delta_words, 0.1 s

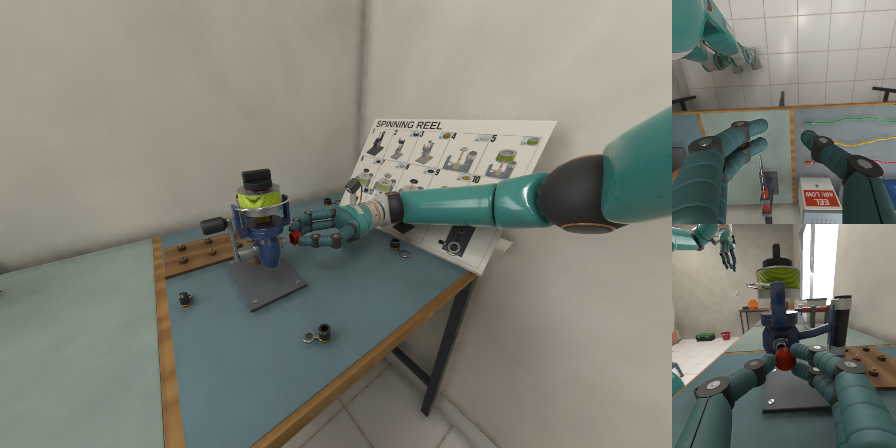R -60 189 343, -81 0 -58, -58 -1 81, 14, tips 0 -16 145, 12 15 146, -12 15 146. L -367 -60 -210, -1 100 1, -85 0 -52, 36, tips 0 27 145, 12 -25 146, -12 -26 147. Base. Head -46 26. Camera 272, 0 43 90, 100 0 0

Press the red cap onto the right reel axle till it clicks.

R down 1 tipaway 0 close 14t500513495i500491496m500491497 L right 0 tipaway 0 open 1t500500500i500500500m500500500 B500500500
